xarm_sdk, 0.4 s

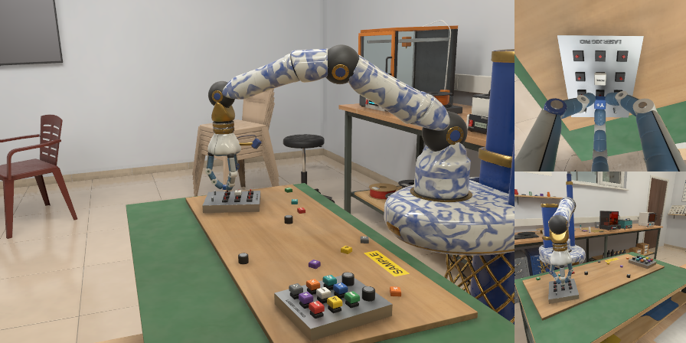R 610 -219 78, 1 -1 -100, 75 67 0, 18, tips 0 -17 147, 15 9 146, -14 8 146. Base. Camera 892 1092 462, -27 -93 -25, -96 28 -4
arm.set_servo_cartesian([609.8, -219.0, 77.6, 180.0, 0.5, 131.8])
arm.set_gripper_position(108)
arm.move_thumb(0.0, -17.2, 146.5)
arm.move_index(15.4, 8.7, 146.1)
arm.move_middle(-14.2, 7.8, 146.1)
base.move(0.0, 0.0, 0.0)

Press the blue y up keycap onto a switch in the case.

arm.set_servo_cartesian([610.8, -219.3, 69.4, 180.7, 0.5, 133.3])
arm.set_gripper_position(18)
arm.move_thumb(0.0, -13.7, 145.2)
arm.move_index(10.6, 4.7, 143.5)
arm.move_middle(-11.5, 6.9, 145.0)
